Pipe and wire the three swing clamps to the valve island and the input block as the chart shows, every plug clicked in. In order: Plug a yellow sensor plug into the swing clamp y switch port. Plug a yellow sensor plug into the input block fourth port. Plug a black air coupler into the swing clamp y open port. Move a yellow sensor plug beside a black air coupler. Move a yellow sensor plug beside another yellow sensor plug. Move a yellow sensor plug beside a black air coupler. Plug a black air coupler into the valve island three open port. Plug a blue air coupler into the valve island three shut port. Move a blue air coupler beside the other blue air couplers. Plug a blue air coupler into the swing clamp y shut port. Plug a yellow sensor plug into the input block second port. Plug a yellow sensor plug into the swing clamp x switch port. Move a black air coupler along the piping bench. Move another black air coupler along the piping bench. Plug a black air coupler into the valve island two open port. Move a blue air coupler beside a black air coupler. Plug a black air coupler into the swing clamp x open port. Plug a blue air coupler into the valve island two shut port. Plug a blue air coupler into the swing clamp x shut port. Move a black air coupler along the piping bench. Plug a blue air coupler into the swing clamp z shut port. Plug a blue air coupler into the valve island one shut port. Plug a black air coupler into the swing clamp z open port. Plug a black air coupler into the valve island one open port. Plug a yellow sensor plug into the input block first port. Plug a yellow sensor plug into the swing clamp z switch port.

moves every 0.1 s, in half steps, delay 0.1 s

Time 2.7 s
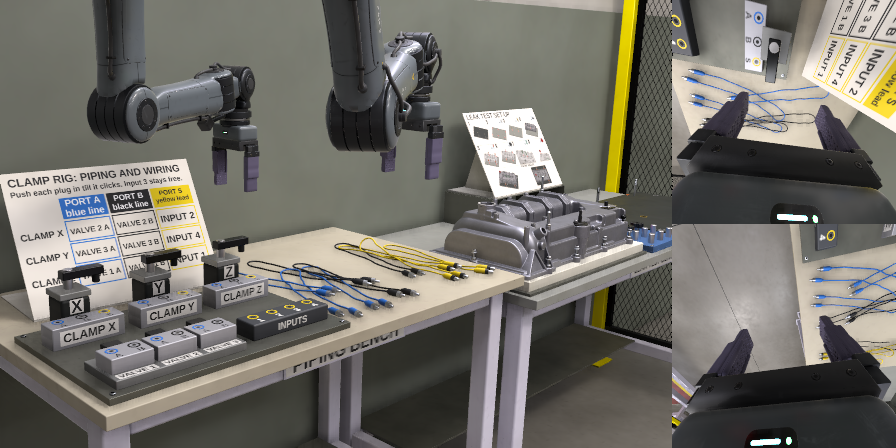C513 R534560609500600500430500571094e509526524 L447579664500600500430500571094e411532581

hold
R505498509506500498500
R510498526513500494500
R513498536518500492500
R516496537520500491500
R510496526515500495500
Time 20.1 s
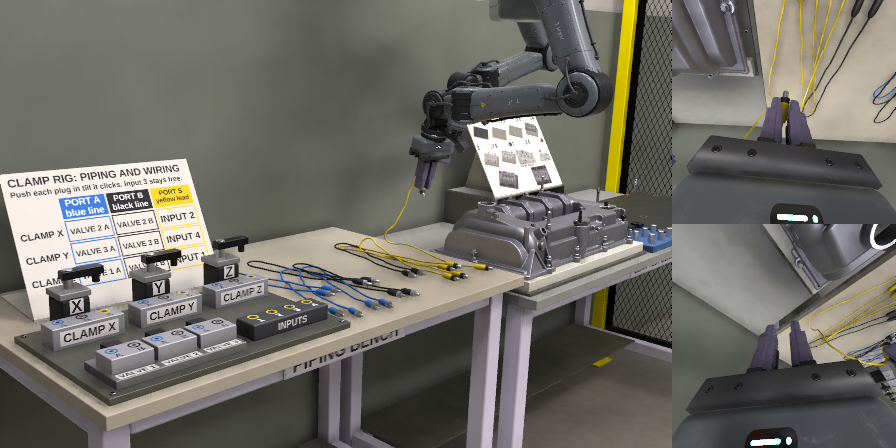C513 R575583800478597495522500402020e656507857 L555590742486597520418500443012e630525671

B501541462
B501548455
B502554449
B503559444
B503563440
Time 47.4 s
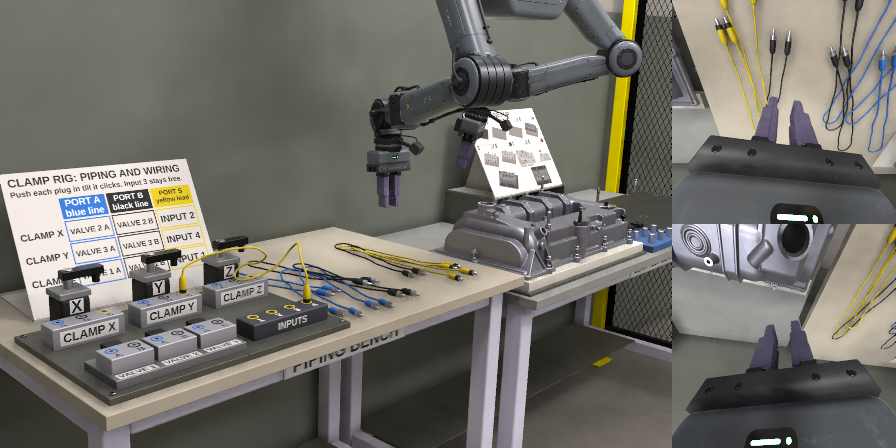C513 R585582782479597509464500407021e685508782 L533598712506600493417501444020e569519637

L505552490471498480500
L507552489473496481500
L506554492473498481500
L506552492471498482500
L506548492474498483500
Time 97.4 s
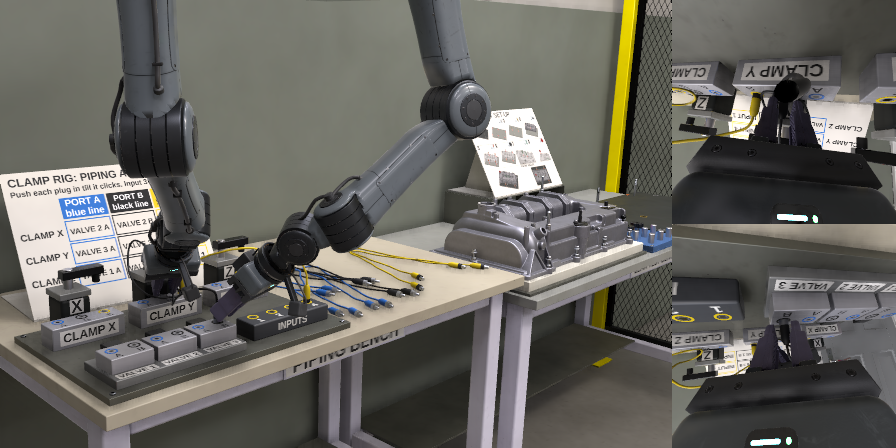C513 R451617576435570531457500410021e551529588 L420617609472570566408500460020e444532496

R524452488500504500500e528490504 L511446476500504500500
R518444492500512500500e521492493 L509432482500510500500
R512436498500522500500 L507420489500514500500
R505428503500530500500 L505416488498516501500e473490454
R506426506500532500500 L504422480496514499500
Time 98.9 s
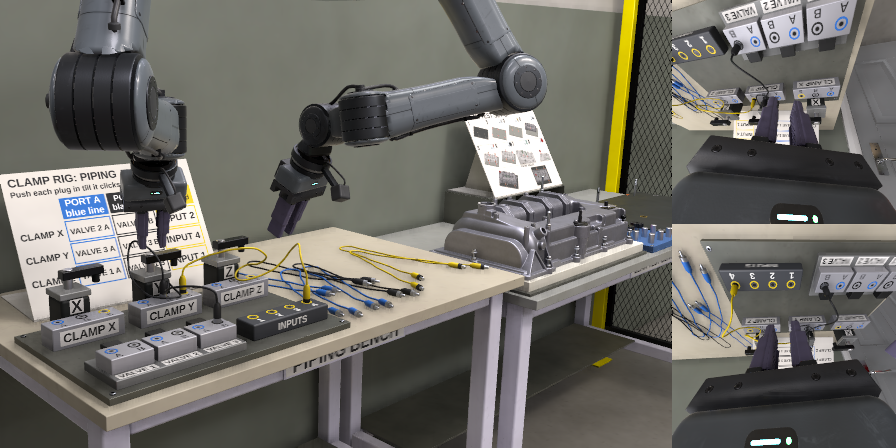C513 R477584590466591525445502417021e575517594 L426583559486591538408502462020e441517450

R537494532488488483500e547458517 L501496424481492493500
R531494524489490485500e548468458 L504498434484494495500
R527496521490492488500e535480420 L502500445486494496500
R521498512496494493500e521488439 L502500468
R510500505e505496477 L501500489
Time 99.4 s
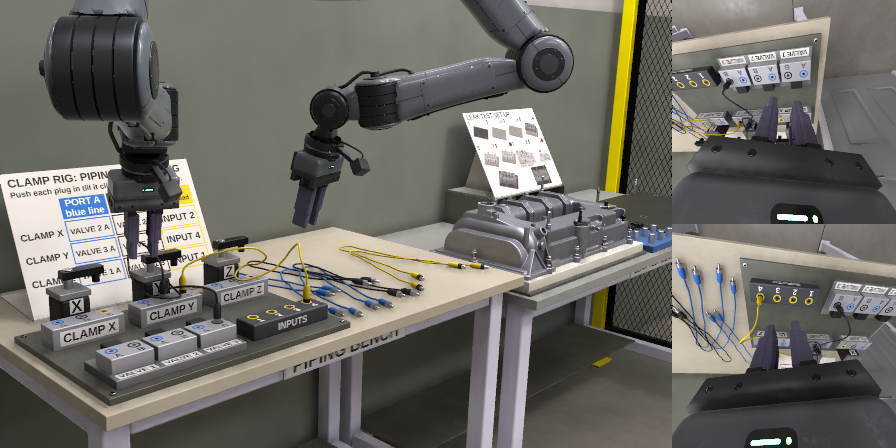C513 R487582599479597511453500412021e586508592 L427582539490597521411500455020e444509441

Re501500496 L497500499498500501500
Re500500500
R499500498
hold
B501499500
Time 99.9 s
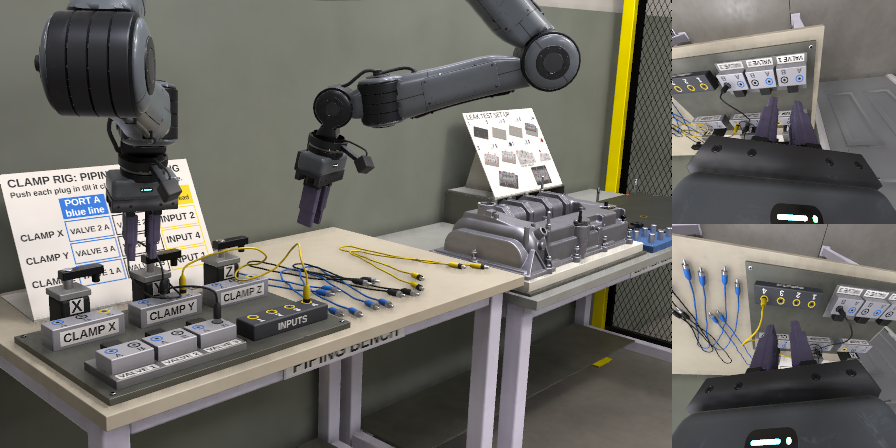C513 R488582599480597511454500411021e587507589 L427582538490597520411500455020e443508440

B505496500
L501500502 B513490500
B522482500
B530475500
B537470500
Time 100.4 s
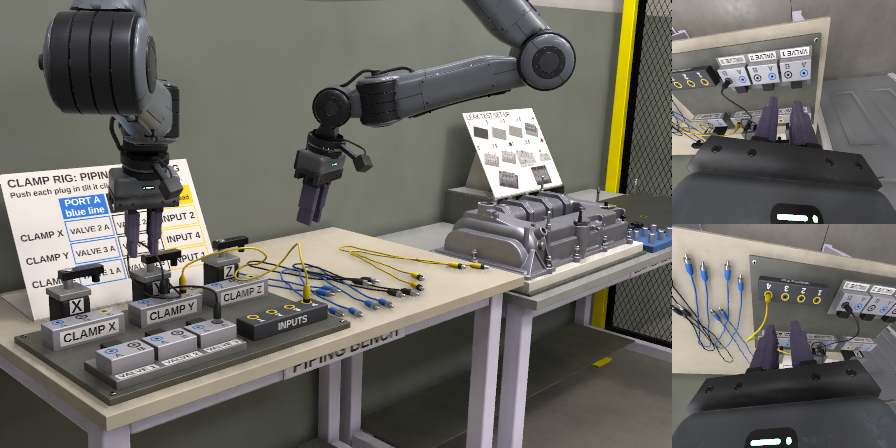C513 R487582606480597511454500411021e586507597 L426582545490597520411500455020e442508447

B543466500
B547463500
B549461500
B549460500
B547461500
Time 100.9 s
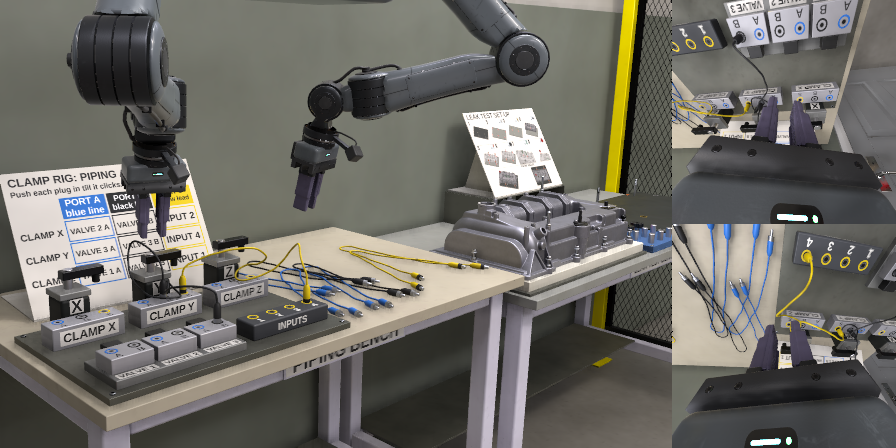C513 R484582637480597511454500411021e583507628 L423582576490597520411500455020e439508478

B544464500
B540468500
B535473501
B527479501
B518485500
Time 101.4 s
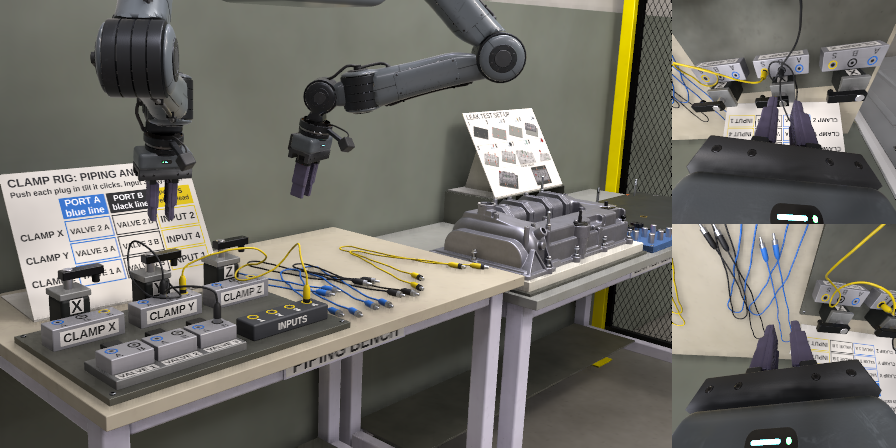C513 R481582668480597511455500411021e580507658 L420582607490597520411500455020e436508508

B509492499
hold
hold
R501512497496500495500 B500500500
R502524499494500487500
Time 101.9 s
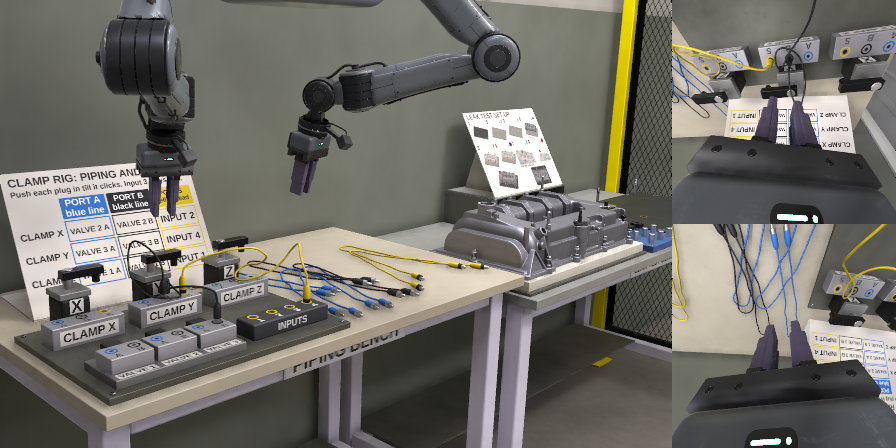C513 R480582674480597511454500411021e579507664 L419582613490598520411500455020e435508515

R505538496491500480500
R507548496488498474500
R506554494485498471500
R506554492484498469500
R507554496486498469500
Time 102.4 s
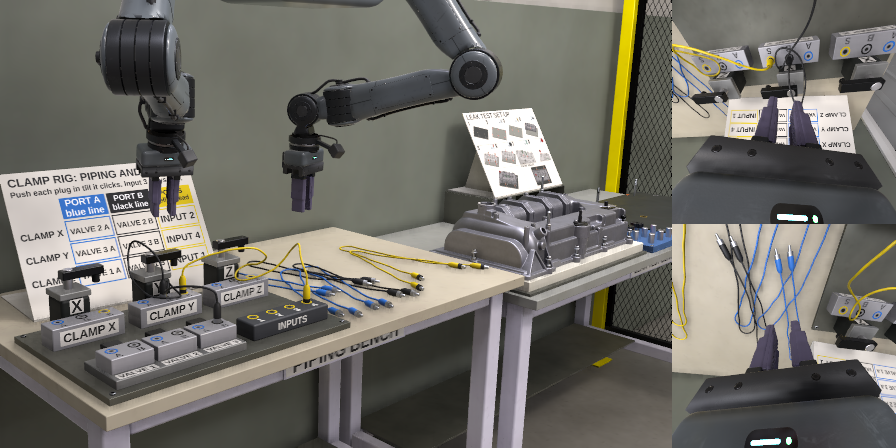C513 R482593673500600500455500411021e566517647 L419582613490597520411499455020e435508515

R508556493486500469500
R508554493486500469500
R506552494484498469500
R506552494484498469500
R506552494487500471500
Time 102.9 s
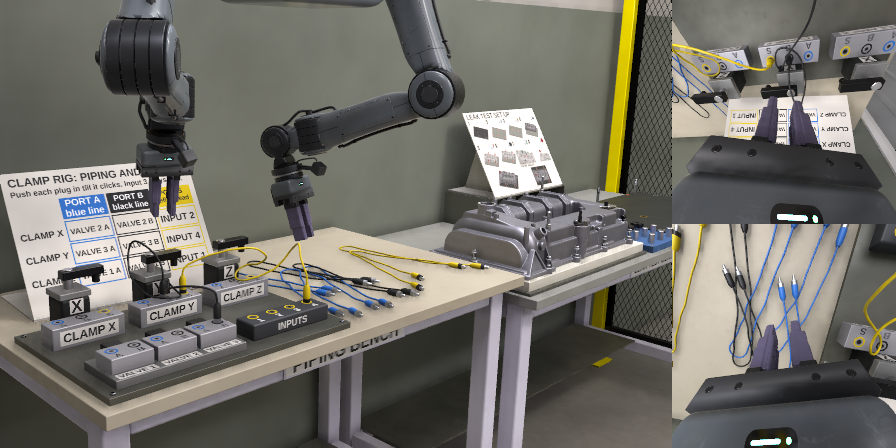C513 R484609671529595486457500410021e547526647 L419582613489597520411499455020e435508515

R505550496487500473500
R505544496488498474500
R503532497490498480500
R504522499494500487500
R502510499498500492500
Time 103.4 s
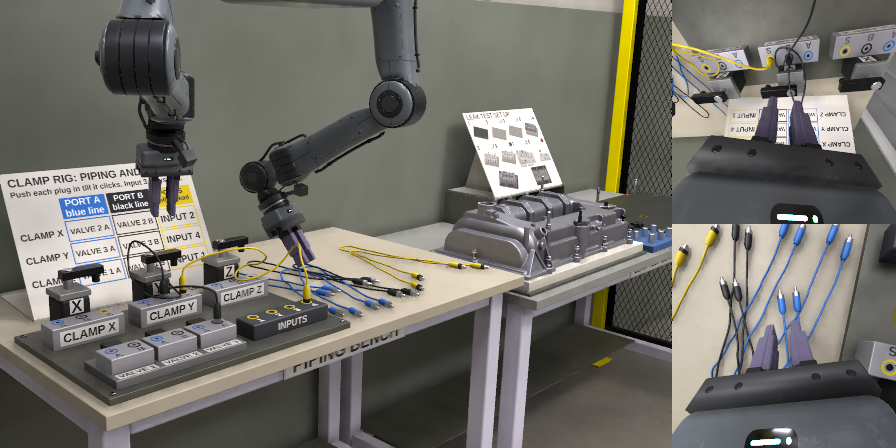C513 R486622670552582476458500409021e530531653 L419582613489597520411499455020e435508515

R500502500499500498500
R500500500
hold
hold
hold
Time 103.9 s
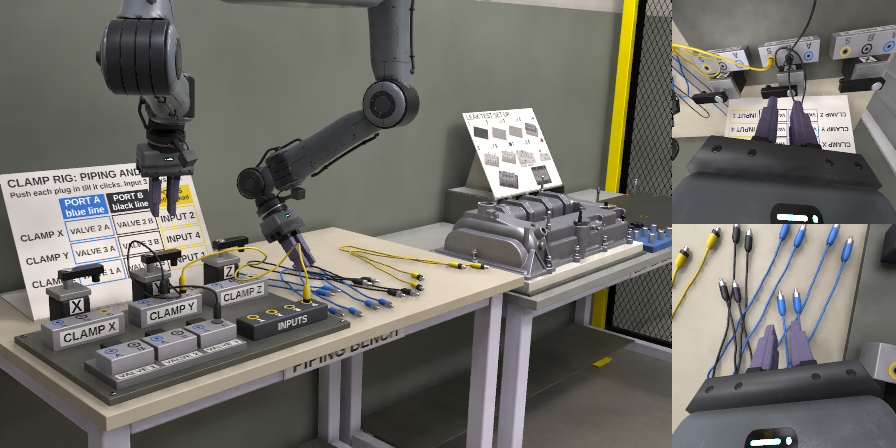C513 R486623670554580475458500409021e527532654 L419582613490597520411500455020e435508515

hold
R518508492498500494500
R537518484494502489500
R548524481493502485500
R546524481493500485500
R536522487494500489500
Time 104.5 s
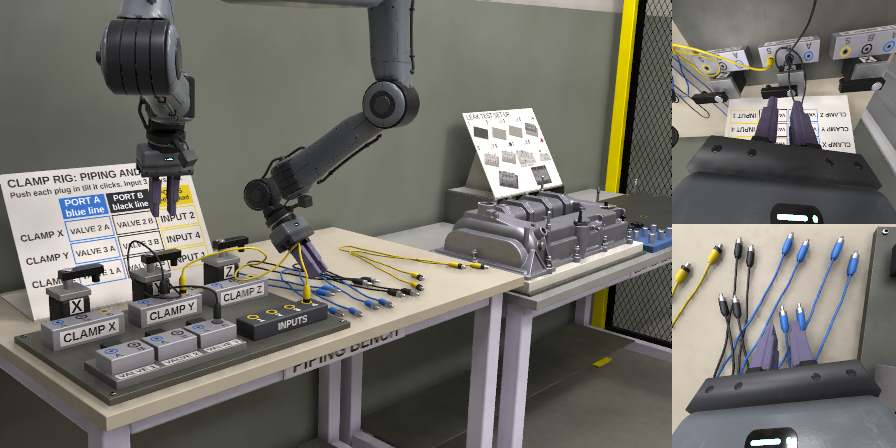C513 R494627666561574471457500410021e527532654 L419582613490597520411500455020e435508515

R522522491
R511522496499502498500
R506520498499500498479
R500512500500500500500
R499506498
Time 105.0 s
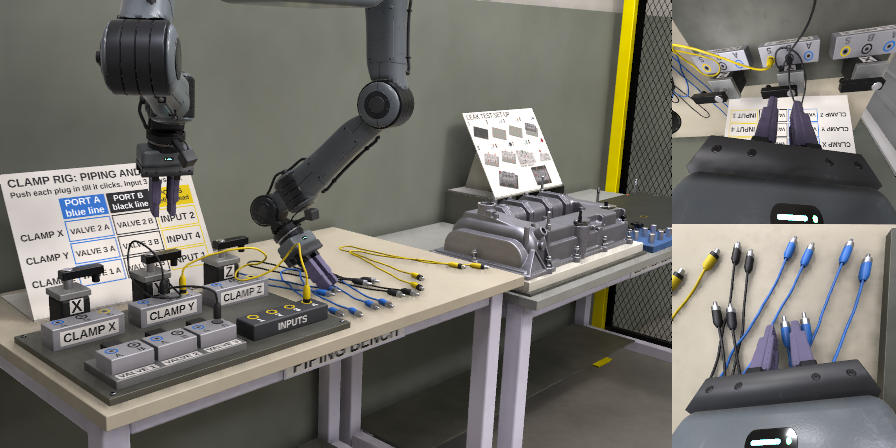C513 R499633664564570469457500410021e525532656 L419582613490597520411500455020e435508515

hold
hold
hold
hold
hold
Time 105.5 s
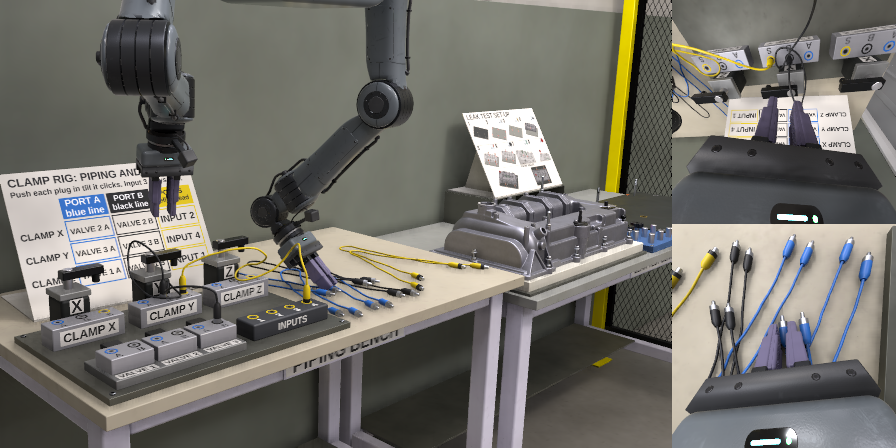C513 R499633664564571469456500410012e524532656 L419582613490597520411500455020e435508515

hold
hold
hold
hold
R500498500
R500494500501500502500
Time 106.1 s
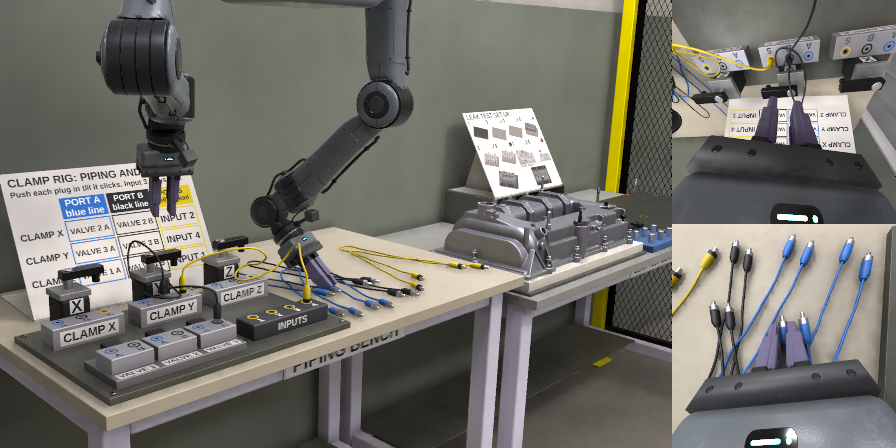C513 R499633664564571469456500410012e525532656 L419582613490597520411500455020e435508515

R500476500502500508500
R501460497506500513500
R499452498507498515500
R491452499507496517500
R475456501507494521500
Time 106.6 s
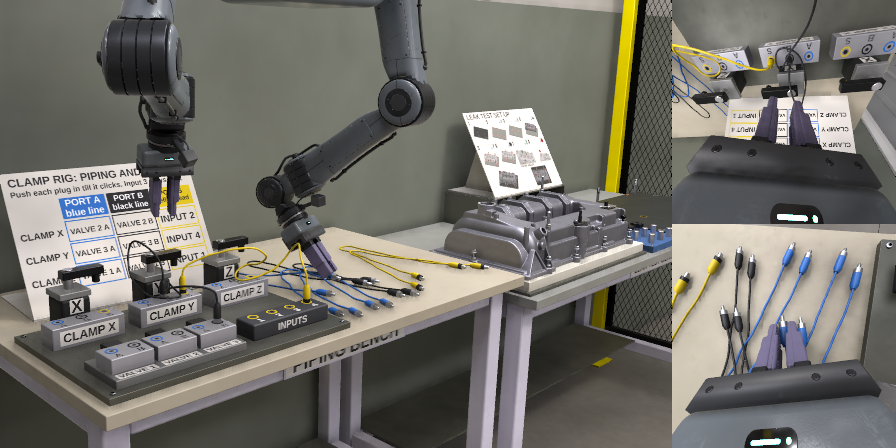C513 R498624664556578473457499410012e535530651 L419582613490597520411500455020e435508515

R463460501506488525500
R450464501505484530500
R446466502505484530500
R444466503505484530500
R444466503505484530500
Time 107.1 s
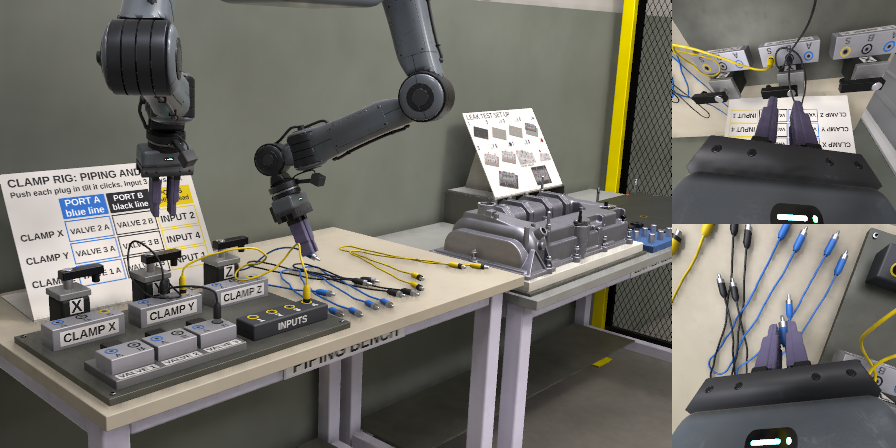C513 R486613665536592484470495405012e544527648 L419582613490597520411500455020e435508515

R446464502505484530500
R446464500505482530500
R444464501505482530500
R442464503506484532500
R444464503506484532500
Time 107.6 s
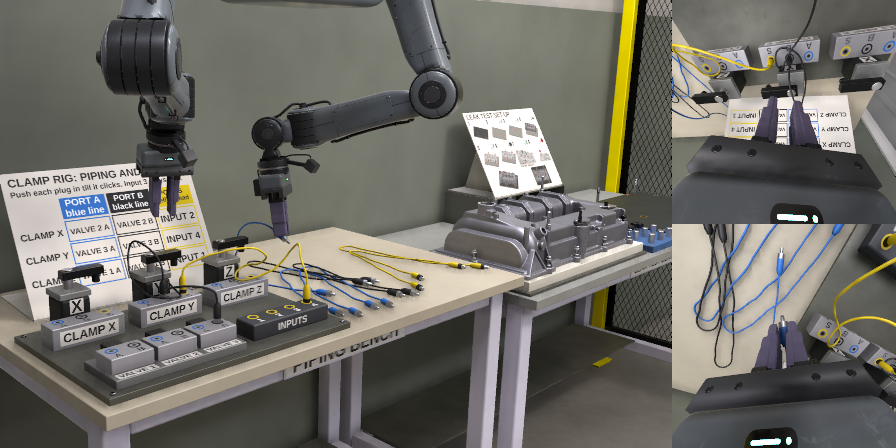C513 R470603665510599493488494401012e549526650 L419582613490597520411500455020e435508515

R446464500505484530500
R444462501505484530500
R444462501505484530500
R454468500504486526500
R465476501504488520500
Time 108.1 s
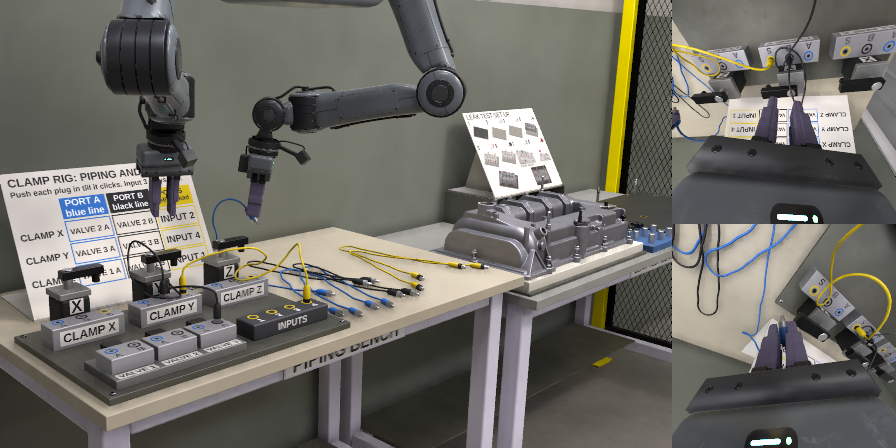C513 R455593665482598498504499400012e553525655 L419582613490597520411500455020e435508515

R479486500
hold
R499500498498500501500
hold
hold
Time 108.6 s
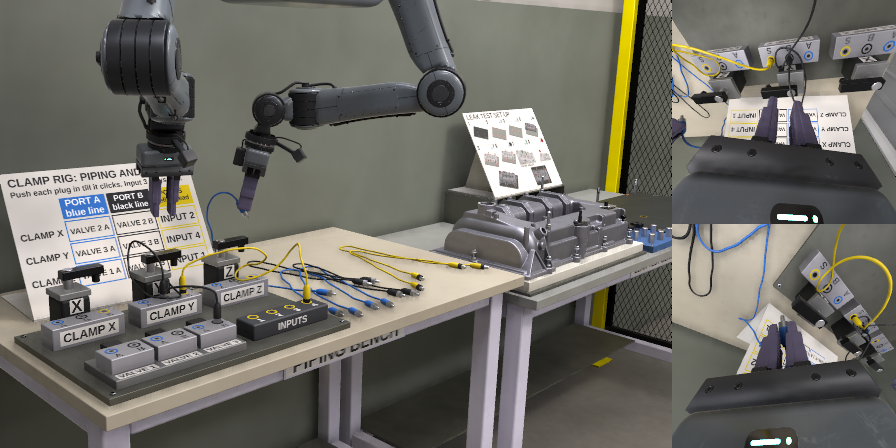C513 R451590665476597498509500400012e553525656 L419582613490597520411500455020e435508515

hold
hold
hold
hold
hold
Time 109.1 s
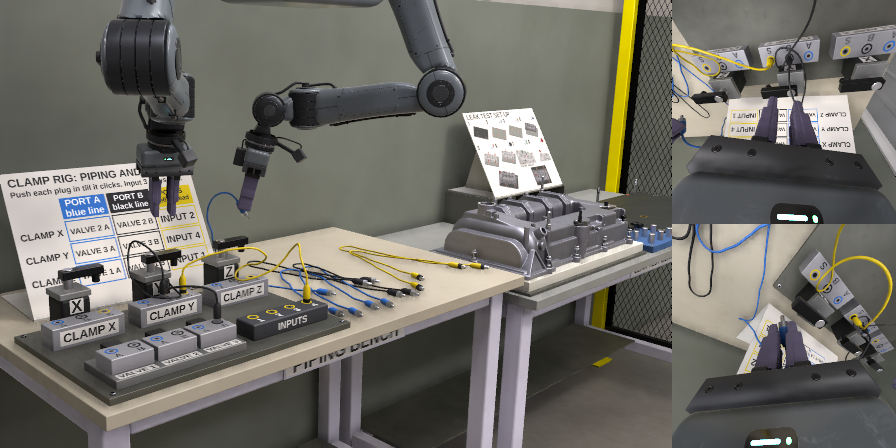C513 R451590665476597498509500400012e553525656 L419582613490597520411500455020e435508515

hold
hold
hold
hold
hold
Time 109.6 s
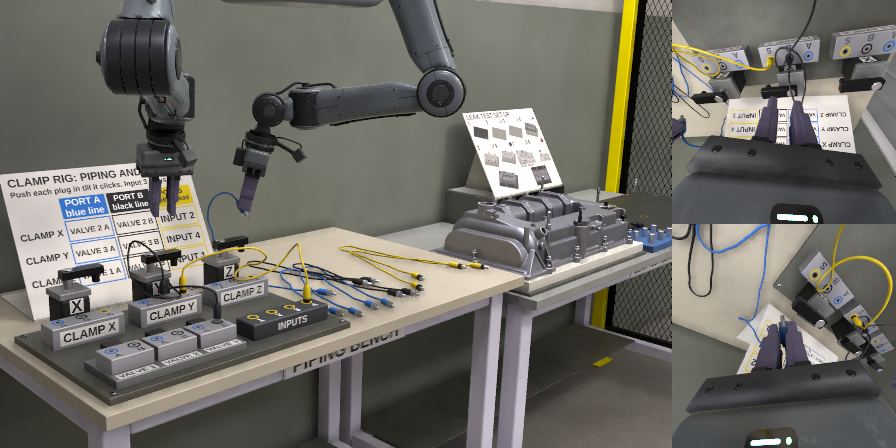C513 R451590665476597498509500400012e553525656 L419582613490597520411500455020e435508515

hold
hold
hold
hold
hold
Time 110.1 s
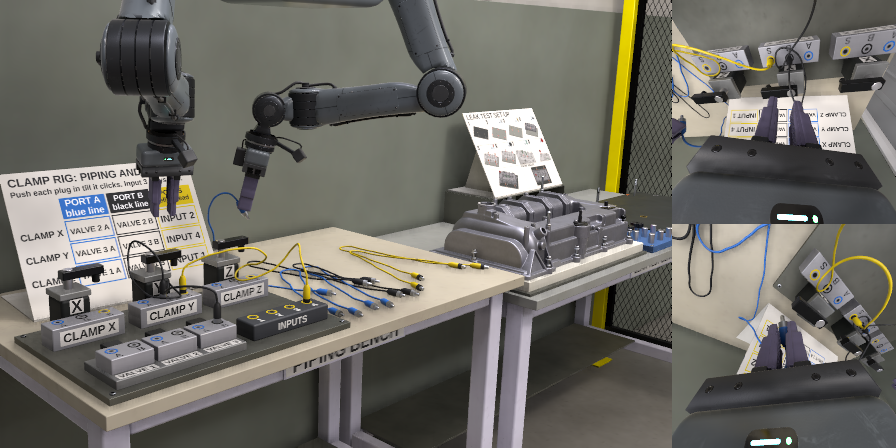C513 R451590665476597498509500400012e553525656 L419582613490597520411500455020e435508515

hold
hold
hold
hold
hold
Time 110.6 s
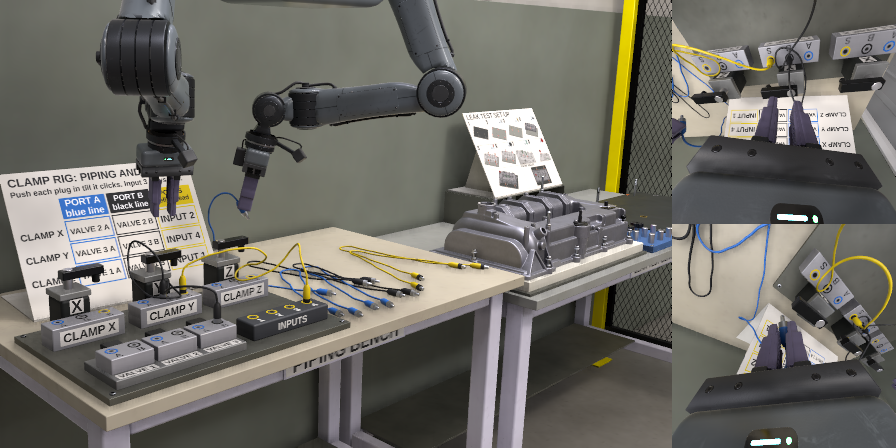C513 R451590665476597498509500400012e553525656 L419582613490597520411500455020e435508515

hold
B500497501
B499490505
B498481511
B496471516
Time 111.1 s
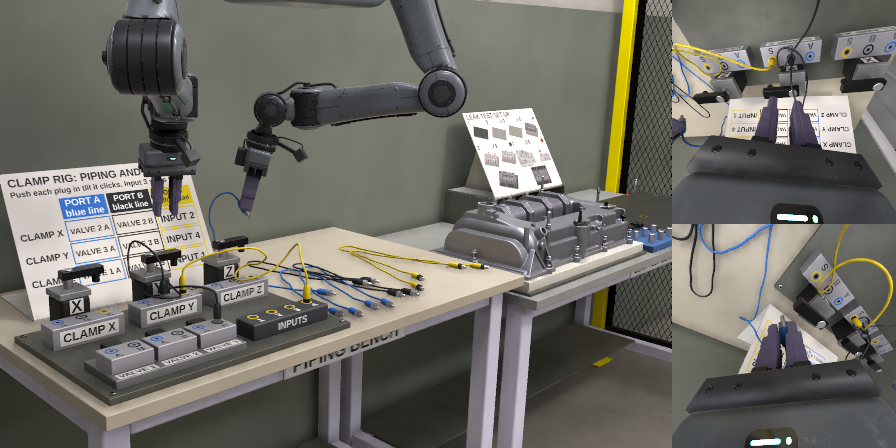C513 R452590667476597497510500400012e554525658 L421582614489597520411499454020e437508516

B495462520
B495454524
B495448528
B494443532
B493439534
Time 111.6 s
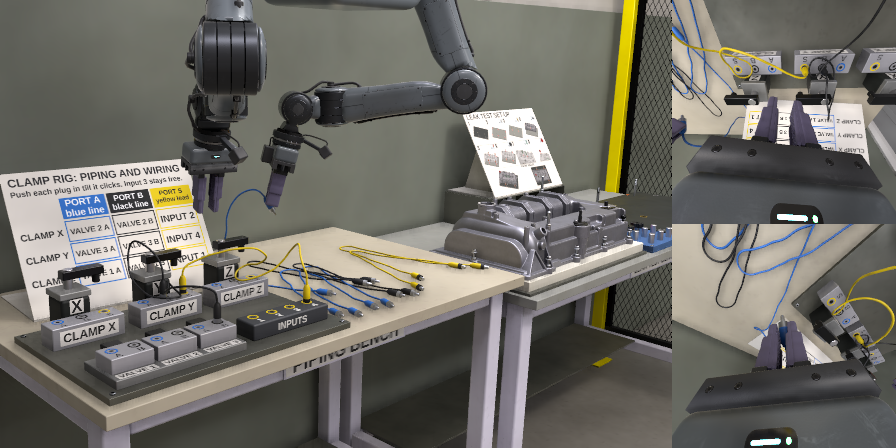C513 R466590680476597495519500402012e567525678 L440582624488597519416500446020e463508527

B493436535
R501500502 B493434536
B494434536
B494435535
B494439533
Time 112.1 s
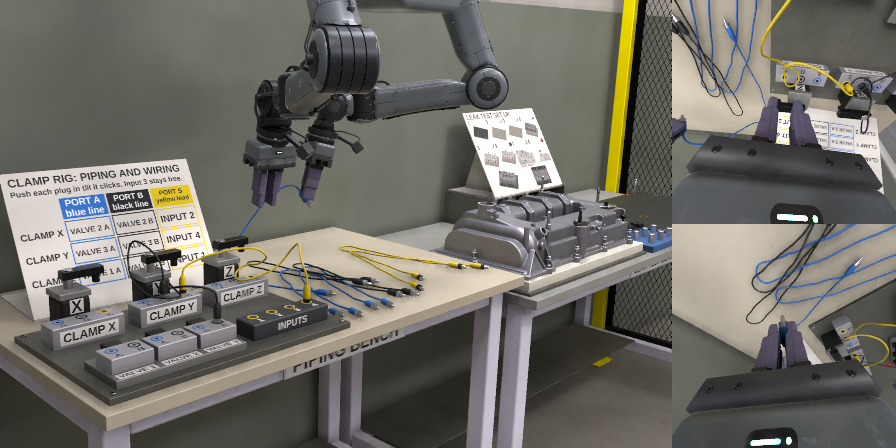C513 R485590701477597492532500405012e584525712 L467582642485597517424500435020e502508548

B494443531
B494448528
B495455525
B496463520
B496472516
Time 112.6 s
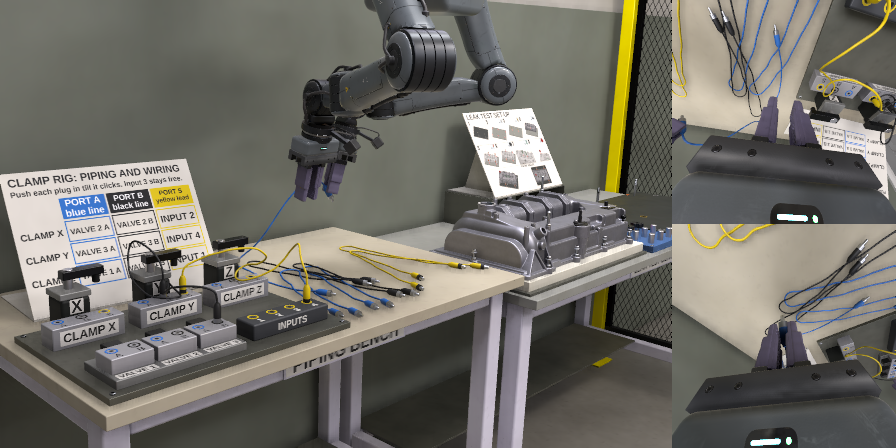C513 R497590720478597490542500409012e595525744 L486582659483597515432500427020e532508571

B497481511
B499490506
hold
hold
hold
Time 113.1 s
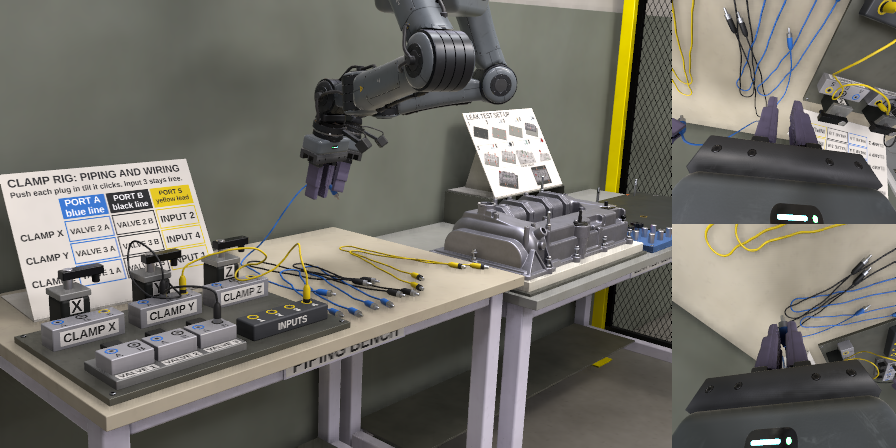C513 R500590724479597489545500411012e598525753 L490582664483597514434499425020e541508579

hold
hold
hold
L500510494494502495500
L502524487491502490500
L504538478485504486500
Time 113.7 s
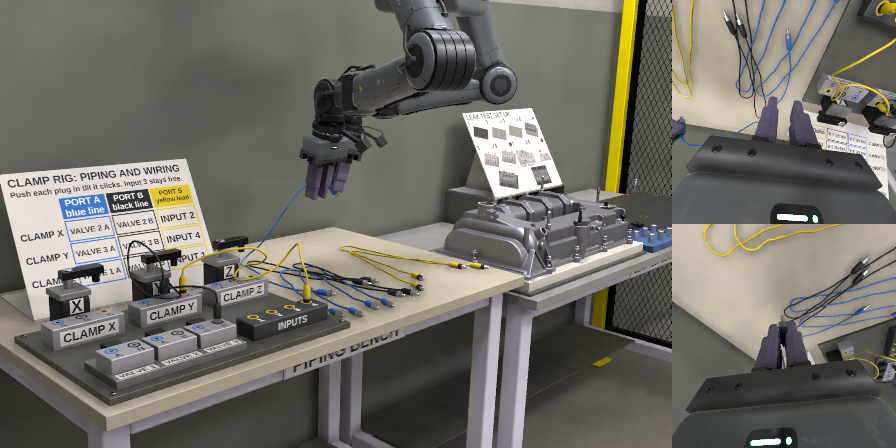C513 R500590724479597489545500411012e598525753 L490583663484598513433499425020e542509580

L505548469479504481500
L504554467476504478500
L506556467476506476500
L504554465476506476500
L504554465476506476500
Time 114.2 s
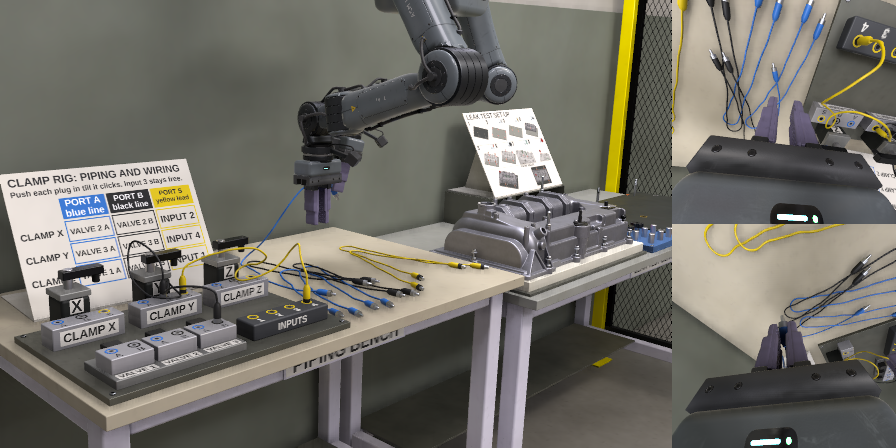C513 R500590724479597489545500411012e598525753 L491597655503600494430498429020e549516595

L504554465476506476500
L506554465476506476500
L504552465476506476500
L504550465476504476500
L502548468476504478500
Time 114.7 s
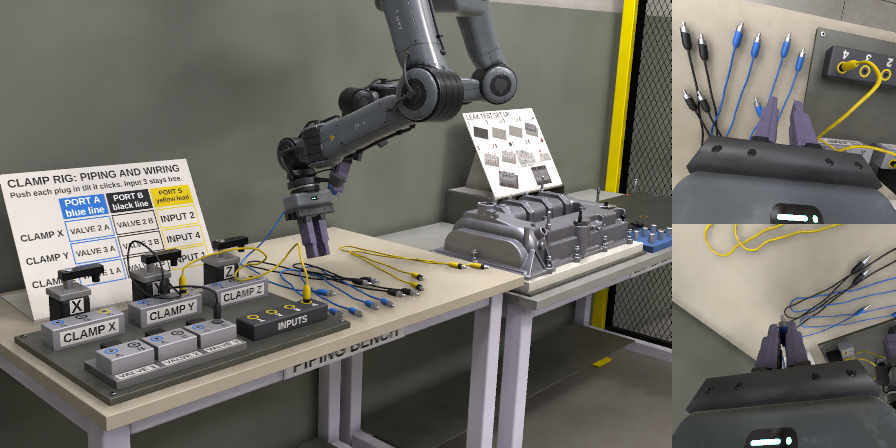C513 R500590724479597489545500411012e598525753 L492612645524592471425499433020e540524605

L503544470479506479500
L503534476483504485500
L502522485489502491500
L500510494
L500502500499500498500
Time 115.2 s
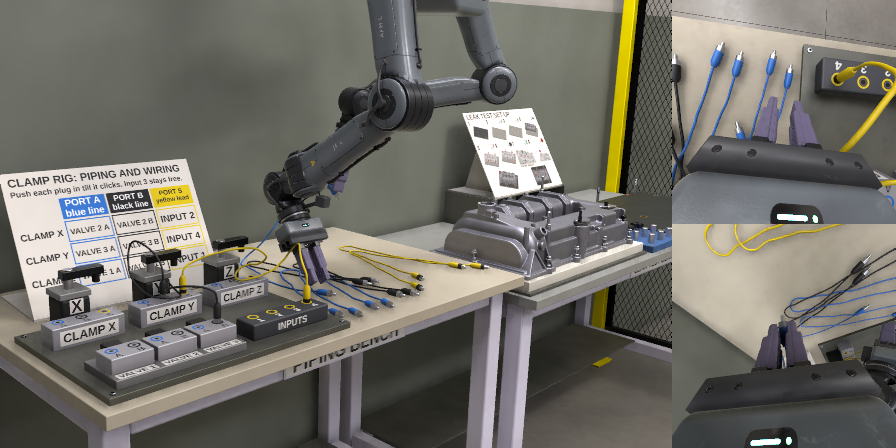C513 R500590724479597489545500411012e598525753 L493623638538580454423499436020e528529612

hold
hold
hold
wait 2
L513508481495502497500
L525516465491504492500
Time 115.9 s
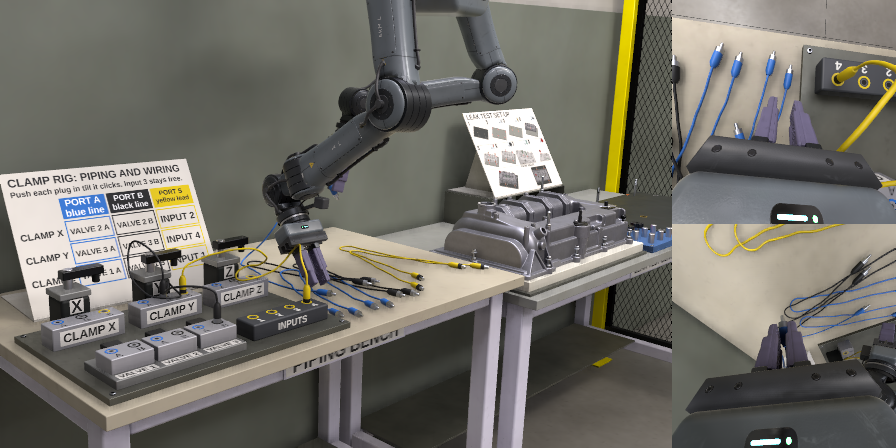C513 R500590724479597489545500411012e598525753 L493623638538580454423500436020e528529612

L532520456489504491500
L532520456489504491500
L525520465491502492500
L516520476494502495500
L509522489
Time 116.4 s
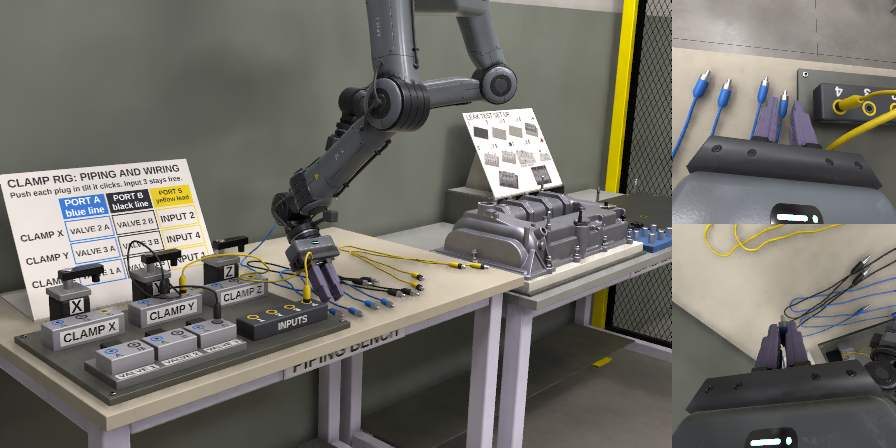C513 R500590724479597489545500411012e598525753 L501628627543572445421500439020e527529611

L506520494499500498480
L502514499500500500500
hold
hold
hold
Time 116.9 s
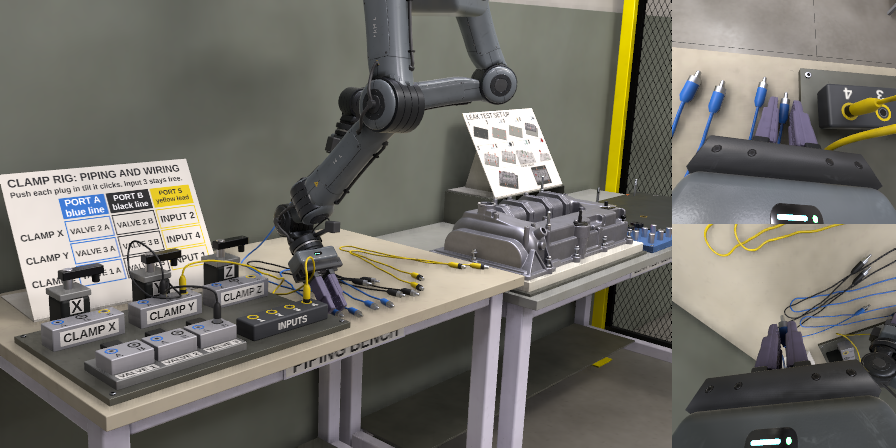C513 R500590724479597489545500411012e598525753 L502632626543571444420500439013e525529612

hold
hold
hold
hold
hold
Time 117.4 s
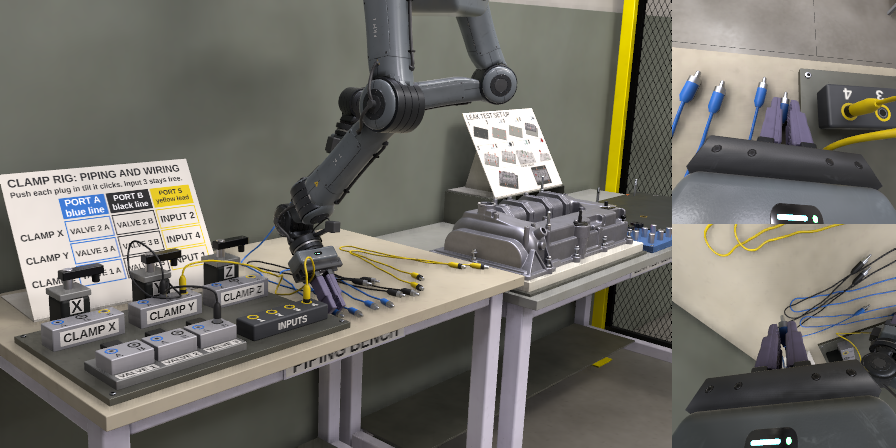C513 R500590724479597489545500411012e598525753 L502632625543571444420500439012e525529612

hold
hold
hold
hold
hold
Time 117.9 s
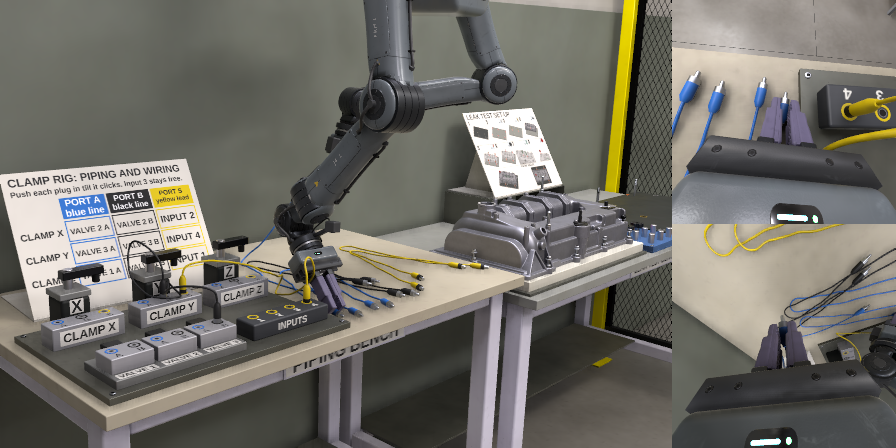C513 R500590724479597489545500411012e598525753 L502632625543571444420500439012e525529612

Le489502504
hold
hold
L502498499e493502504
L500492500e498500501
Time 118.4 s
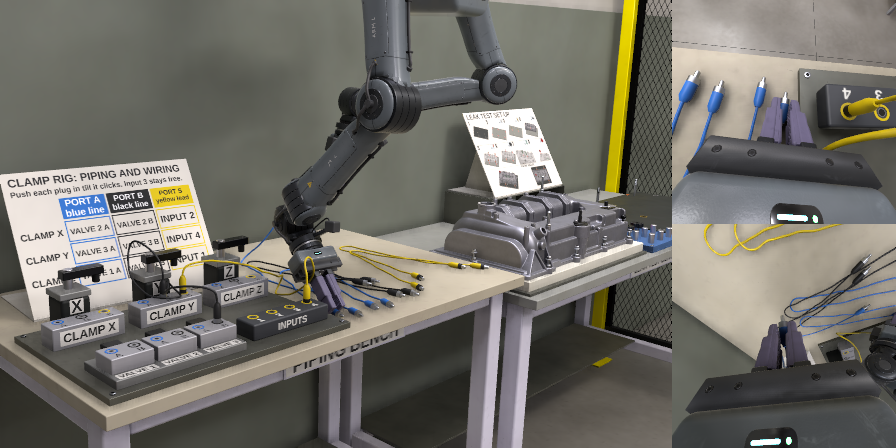C513 R500590724479597489545500411012e598525753 L502632625543571444421500439012e523530612

L497474499
L503456501
L505450503
L507452508499504498500
L518466524499510498500
